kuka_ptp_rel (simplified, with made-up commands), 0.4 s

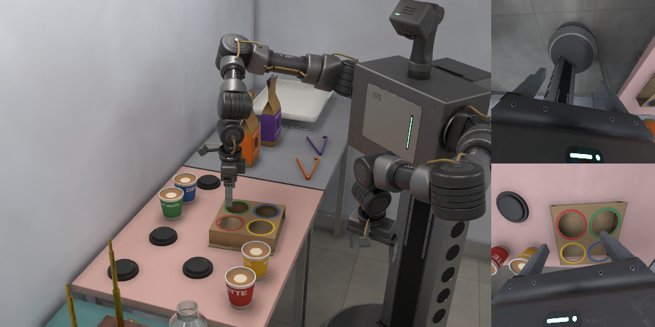R joints 106 30 -117 105 -69 9 16, 516 -237 159, 0 -1 -100, -54 -84 1, 98. L joints 101 35 -109 135 -65 12 35, 327 190 155, -26 -13 -96, 43 -90 0, 98. Torso joints 734. Base. Camera 1222 1077 1058, -44 -76 -47, -87 50 1

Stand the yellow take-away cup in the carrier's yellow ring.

R: PTP_REL {A1 0.25, A2 0.34, A3 0.14, A4 0.98, A5 -0.08, A6 -0.29, A7 0.60}
L: PTP_REL {A1 0.16, A2 -0.02, A3 0.13, A4 0.82, A5 0.05, A6 -0.30, A7 0.81}
SET_base({forward 111.5, left 7.8, turn_left 8.43})
